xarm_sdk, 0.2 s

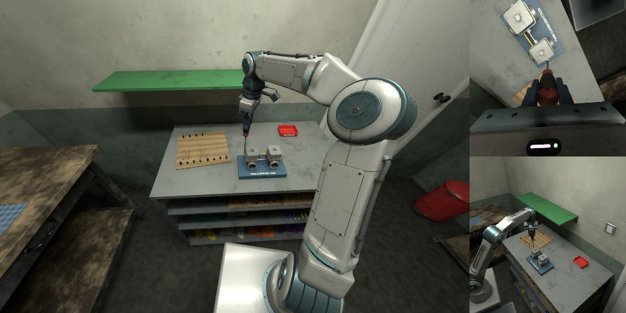R 557 181 296, 2 6 -100, -95 30 0, 31. Camera 3 161 671, 69 9 -72, 13 -99 0
arm.set_servo_cartesian([557.0, 181.0, 296.4, -179.9, 3.4, -107.3])
arm.set_gripper_position(242)

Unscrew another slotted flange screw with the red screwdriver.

arm.set_servo_cartesian([557.3, 180.1, 307.5, -179.9, 3.3, -108.0])
arm.set_gripper_position(175)
